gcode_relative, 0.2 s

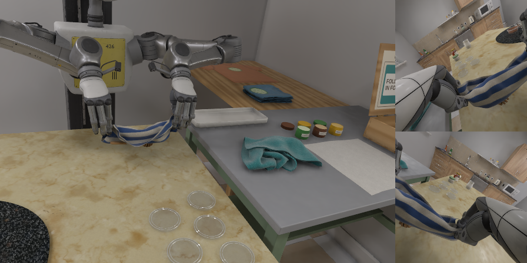R 658 -105 856, 20 7 -98, 98 -11 19, 0, tips 16 38 135, 24 53 135, 7 55 136, -11 51 131. L 682 108 858, 18 -11 -98, -98 11 -19, 0, tips 17 -40 135, 27 -54 136, 6 -53 135, -11 -51 131. Base. Camera 1417 -284 1245, -76 48 -44, 48 87 13

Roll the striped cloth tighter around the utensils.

T1 G91 G1 X-2.9 Y-9.3 Z-18.9 A-0.1 B-0.6 C0.0 S0.0
T2 G91 G1 X-3.7 Y-9.0 Z-20.2 A-0.1 B-0.9 C0.1 S0.0
